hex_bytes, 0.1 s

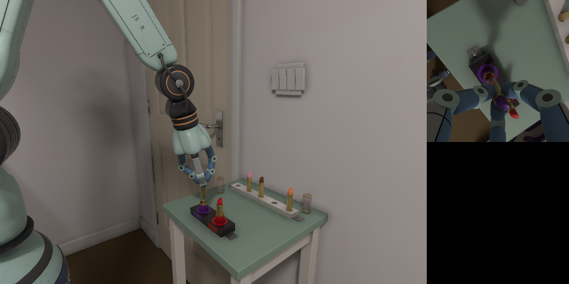R -31 237 567, 21 96 16, 91 -13 -39, 9, tips 0 -11 145, 11 6 145, -12 7 146. Camera 344, 0 24 97, 100 1 0

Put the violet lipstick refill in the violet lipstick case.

8057F0827800800800FFF800800800800800800800800800
